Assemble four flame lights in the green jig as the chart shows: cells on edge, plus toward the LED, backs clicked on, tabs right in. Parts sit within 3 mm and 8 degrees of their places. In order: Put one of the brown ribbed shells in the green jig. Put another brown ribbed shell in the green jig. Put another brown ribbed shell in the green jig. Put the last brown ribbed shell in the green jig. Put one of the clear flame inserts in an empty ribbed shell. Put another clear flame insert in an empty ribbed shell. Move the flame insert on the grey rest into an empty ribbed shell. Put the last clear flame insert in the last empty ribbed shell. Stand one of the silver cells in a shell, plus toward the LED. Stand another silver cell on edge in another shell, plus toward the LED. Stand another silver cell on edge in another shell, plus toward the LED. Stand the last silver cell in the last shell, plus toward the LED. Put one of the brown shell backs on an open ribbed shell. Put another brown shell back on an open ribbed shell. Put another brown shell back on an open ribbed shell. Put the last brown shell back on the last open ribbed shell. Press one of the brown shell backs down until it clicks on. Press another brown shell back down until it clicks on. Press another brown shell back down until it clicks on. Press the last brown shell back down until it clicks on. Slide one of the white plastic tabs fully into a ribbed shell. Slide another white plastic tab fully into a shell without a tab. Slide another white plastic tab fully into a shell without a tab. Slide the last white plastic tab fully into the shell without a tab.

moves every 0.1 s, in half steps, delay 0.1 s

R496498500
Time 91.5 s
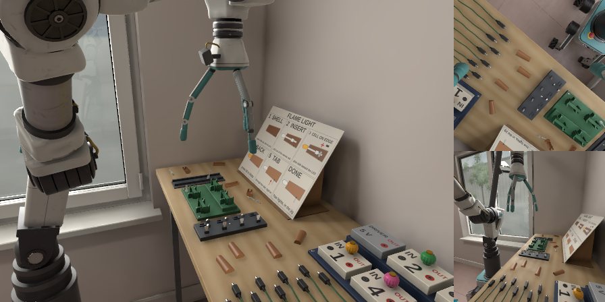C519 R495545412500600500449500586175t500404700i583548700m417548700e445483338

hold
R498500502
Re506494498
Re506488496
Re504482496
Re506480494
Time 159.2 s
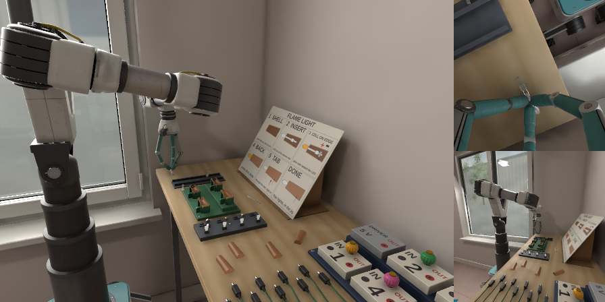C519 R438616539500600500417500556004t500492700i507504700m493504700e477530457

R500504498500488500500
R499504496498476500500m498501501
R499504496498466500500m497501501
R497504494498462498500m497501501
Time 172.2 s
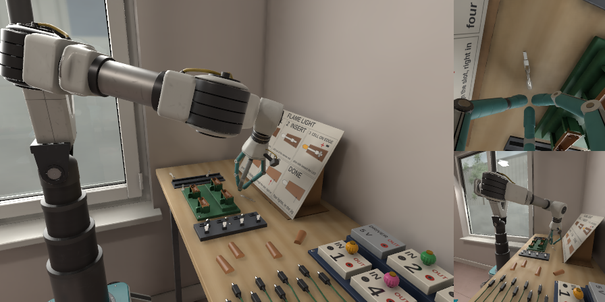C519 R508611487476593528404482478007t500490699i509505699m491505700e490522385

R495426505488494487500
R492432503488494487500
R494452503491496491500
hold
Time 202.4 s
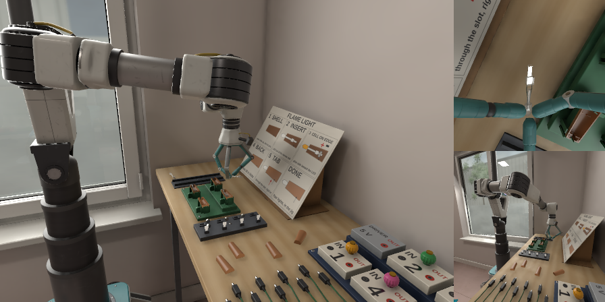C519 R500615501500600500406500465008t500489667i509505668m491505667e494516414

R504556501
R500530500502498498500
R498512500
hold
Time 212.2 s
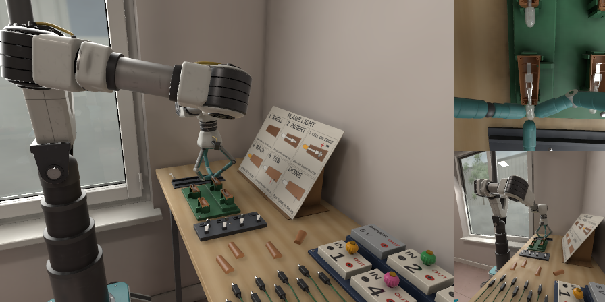C519 R483615501506600504401505516013t500489666i511507666m488507668e493520410

R498462500t500498501
Ri500500501
hold
R498496502
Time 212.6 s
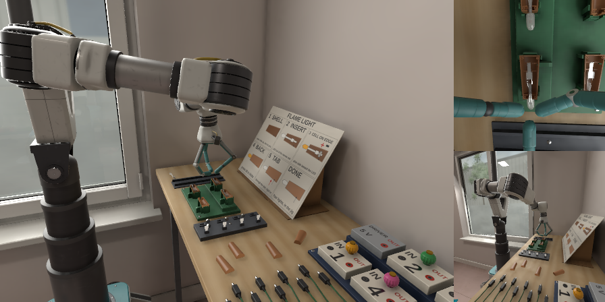C519 R483610500506600504401505516015t500486667i512507667m488507668e493518410

hold
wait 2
R480502515498498500500t500497500i502501500m497502500
R460506531498496502500
R432514553498494502500m498501500e494512565
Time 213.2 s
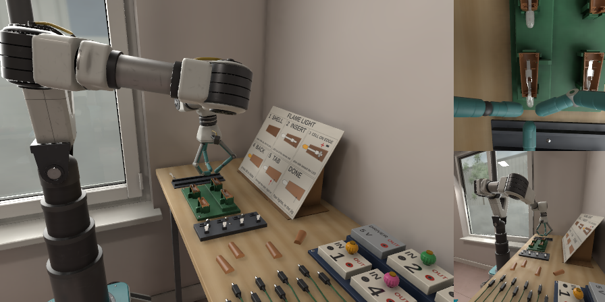C519 R481610502505600503401505515018t500484667i513508667m487508668e493518410

R412520568498492502500
R399524576496490502500
R393524580496490502500
R392524583499490504500
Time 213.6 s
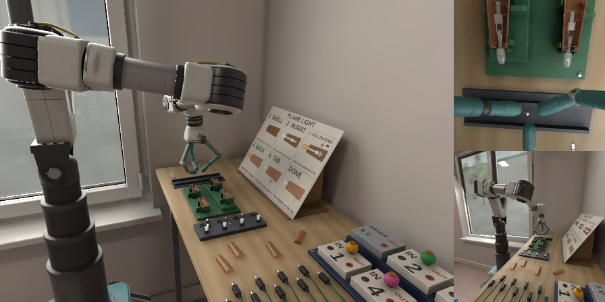C519 R467614513503600502401503510020t500483667i514508667m486508668e492521424

R392524583499490504500
R393524580499490504500
R401522575498490502500
R415518561498492502500
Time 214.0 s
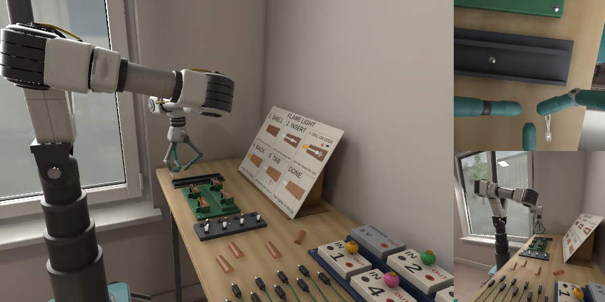C519 R448619527501600500400501504020t500483667i514508667m486508668e485527443

R437514546500494502500
R463508527
hold
hold
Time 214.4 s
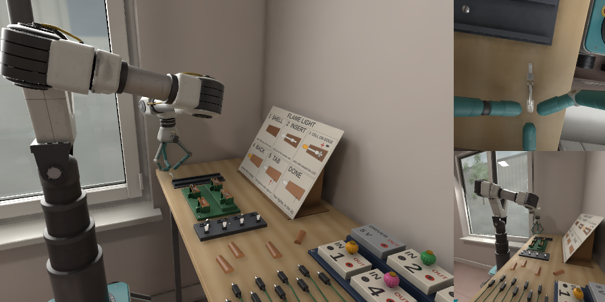C519 R438621535500600500400500501020t500483667i514508667m486508668e479530454

R496498501
hold
R498502500
R498518502
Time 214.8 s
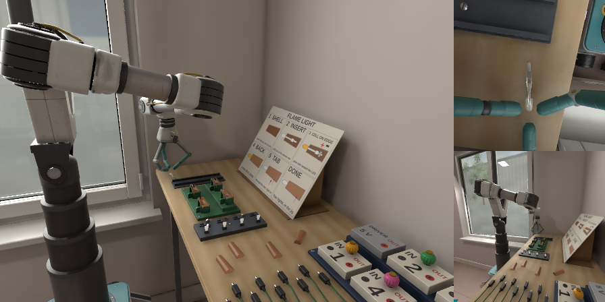C519 R438621535500600500400500501020t500483667i514508667m486508668e479530454

R498536502e494512503
R496534501
hold
R498504500
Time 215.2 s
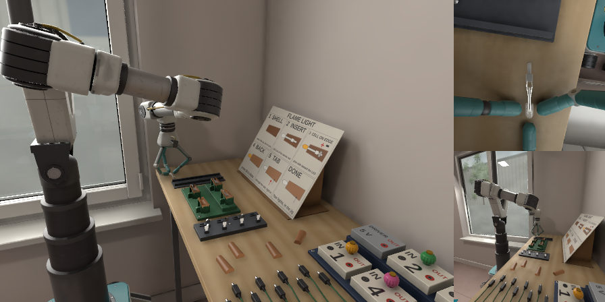C519 R438626535500600500400500501020t500483667i514508667m486508668e478532455

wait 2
Rt500500501
Rt500502501i498499500m503498500
Rt500504501i496497500m505497500
Rt500505500i496497500
Rt500505500i496498500m505497500
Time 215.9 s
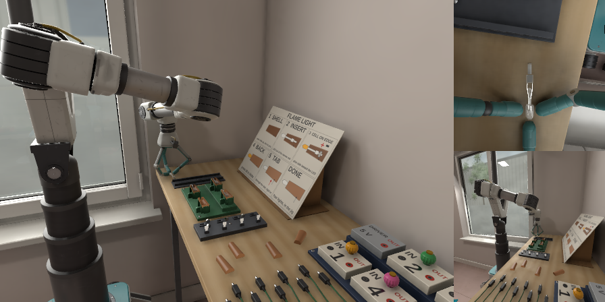C519 R438626535500600500400500501015t500486667i512507667m488507668e478532455

Rt500501500i499500500m505497500
Rm501500499
R498496500i499499499
R501478494m498501499
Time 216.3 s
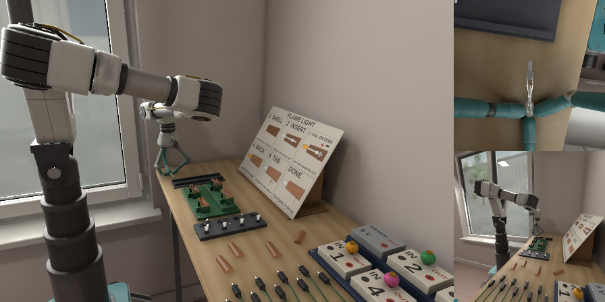C519 R438626535500600500400500501008t500489667i510506668m493504668e478532455

R508454483
R524432454500504500500
R542424422500506500500m501500500
R558442392500508500500
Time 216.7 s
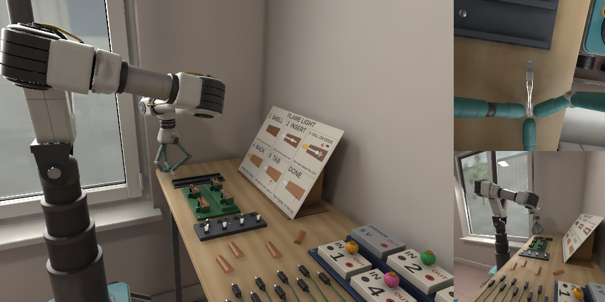C519 R439620532500600500400500501010t500488668i510506668m491505667e481529452

R570464372498508500500
R575484361498508500500
R576492359498508500500
R574498357498510500500e522476342
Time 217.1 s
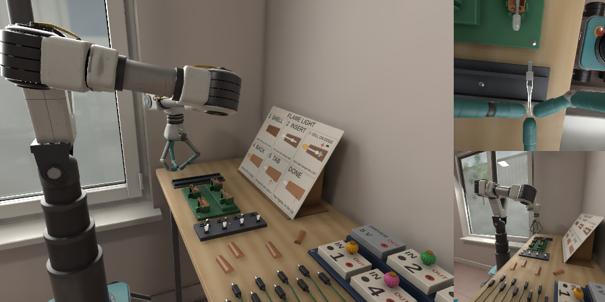C519 R451613511500600501400500506009t500488668i510506668m492505667e490523429

R573500359498510498500
R571506366498510498500
R566514374498508500500
R555518396498506500500
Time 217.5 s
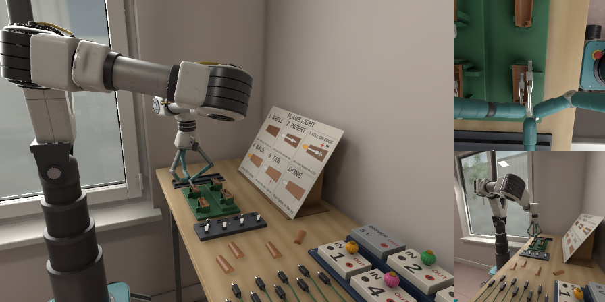C519 R464613486500600500401500512009t500488668i510506668m492505667e493520402

R540518422498504500500
R523510457
R510504483
hold
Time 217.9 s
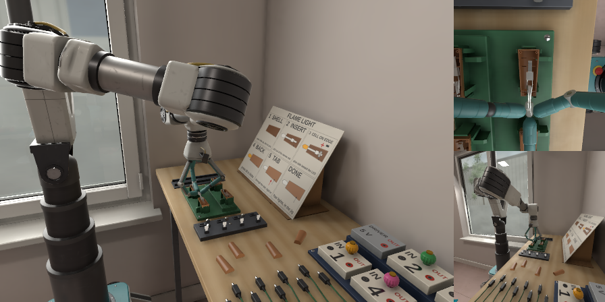C519 R473616471500600500401500515009t500488668i510506668m492505667e490519385

hold
hold
R496500502508498497500
R495502505514498496500
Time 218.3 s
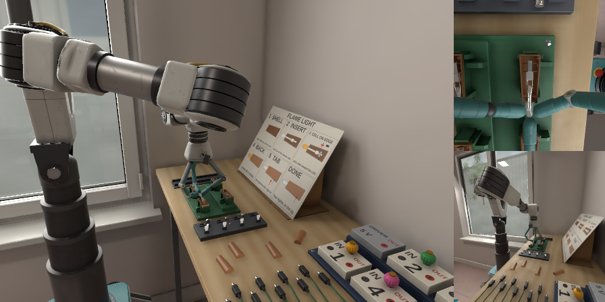C519 R473616470500600500401500515009t500488668i510506668m492505667e490519384

R494504503512498496500
hold
R496504502
hold
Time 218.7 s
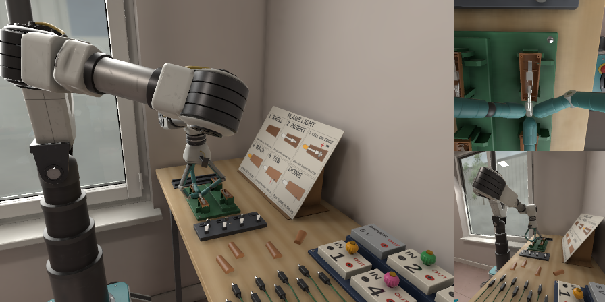C519 R473617471502600506401501514009t500488668i510506668m492505667e489521381

R496502502
hold
hold
hold
R498502500
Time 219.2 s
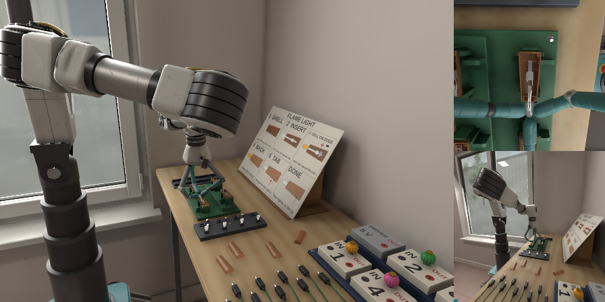C519 R473618471502600506401501514009t500488668i510506668m492505667e489521381

R498506500
hold
hold
hold
